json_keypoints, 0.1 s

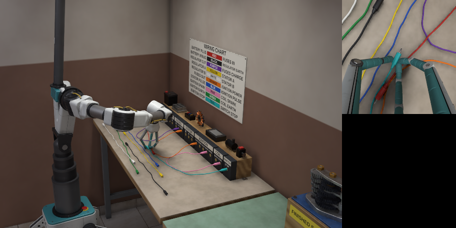R 459 -247 12, 3 36 -93, 100 -8 0, 8, tips 0 -22 200, 6 1 202, -3 1 199. Base. Camera -429 -2183 997, 44 83 -34, 88 -47 0
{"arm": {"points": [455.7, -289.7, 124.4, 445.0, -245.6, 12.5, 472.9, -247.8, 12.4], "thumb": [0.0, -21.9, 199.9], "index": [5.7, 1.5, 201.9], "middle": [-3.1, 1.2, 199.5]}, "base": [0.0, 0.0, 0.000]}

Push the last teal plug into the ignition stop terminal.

{"arm": {"points": [455.0, -289.8, 127.2, 448.2, -246.1, 15.2, 468.1, -247.6, 15.1], "thumb": [0.0, -19.9, 198.9], "index": [-1.3, -0.5, 198.9], "middle": [-2.1, 1.2, 198.5]}, "base": [-0.1, 0.0, 0.000]}
